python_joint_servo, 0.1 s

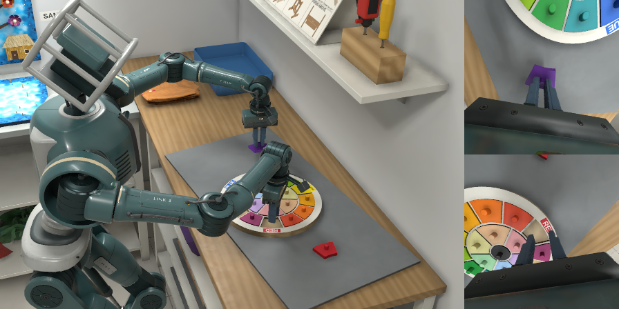R joints 77 3 -79 62 -106 93 79, 533 14 74, 0 0 -100, -37 -93 0, 28. L joints 85 56 -90 79 -94 85 -59, 523 379 91, 1 2 -100, -99 -13 -1, 11. Torso joints 368. Base. Camera 322 -1344 1179, 5 83 -55, 100 -6 1
right.servo_j([1.341, 0.053, -1.383, 1.075, -1.857, 1.616, 1.373])
right.gripper.move(0.028)
left.servo_j([1.477, 0.978, -1.568, 1.387, -1.634, 1.488, -1.031])
left.gripper.move(0.011)
torso.move(0.368)
base.move(0.000, 0.000, 0.000)

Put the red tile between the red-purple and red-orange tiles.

right.servo_j([1.357, 0.058, -1.409, 1.017, -1.909, 1.570, 1.332])
left.servo_j([1.476, 0.927, -1.581, 1.494, -1.594, 1.511, -0.475])
left.gripper.move(0.000)
torso.move(0.371)
